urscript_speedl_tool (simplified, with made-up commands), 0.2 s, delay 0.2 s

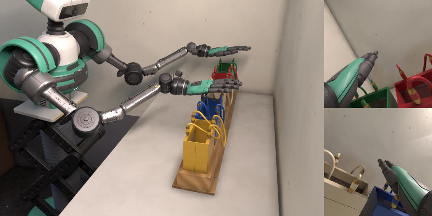R 220 468 1063, 70 71 -8, 67 -69 -27, 29, tips 55 104 74, 27 144 96, 4 153 102, -18 145 97, -40 123 85. L 343 440 1432, 63 72 -29, -72 68 11, 30, tips 55 -104 74, 27 -143 97, 4 -154 102, -17 -145 97, -40 -123 85. Base. Camera 641, 0 42 91, 100 1 0

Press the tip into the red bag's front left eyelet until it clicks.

right: speedl(in_tool([-0.016, -0.034, 0.052, 0.00, 0.00, 0.00]), a=5)
right: rq_move(177)
right: set_thumb([0.000, 0.000, 0.000])
right: set_index([0.000, 0.000, 0.000])
right: set_middle([0.000, 0.000, 0.000])
right: set_ring([0.000, 0.000, 0.000])
right: set_little([0.000, 0.000, 0.000])
left: speedl(in_tool([0.000, 0.000, 0.000, 0.00, 0.00, 0.00]), a=5)
left: rq_move(176)
left: set_thumb([0.000, 0.000, 0.000])
left: set_index([0.000, 0.000, 0.000])
left: set_middle([0.000, 0.000, 0.000])
left: set_ring([0.000, 0.000, 0.000])
left: set_little([0.000, 0.000, 0.000])
set_base([0.000, 0.000, 0.00])
